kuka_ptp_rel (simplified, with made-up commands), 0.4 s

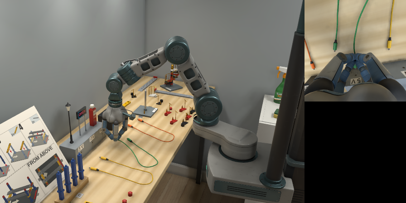R joints 28 -40 24 104 2 50 -13, 597 -3 49, 4 -2 -100, 91 40 3, 3, tips 0 -9 159, 9 0 160, 0 13 156, -14 0 156. Torso joints 522. Base. Camera 145 1154 780, 22 -89 -41, -97 -25 2

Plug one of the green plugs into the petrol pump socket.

PTP_REL {A1 1.59, A2 0.85, A3 2.08, A4 -3.30, A5 -0.61, A6 0.98, A7 -12.33}
GRIP(0.0)
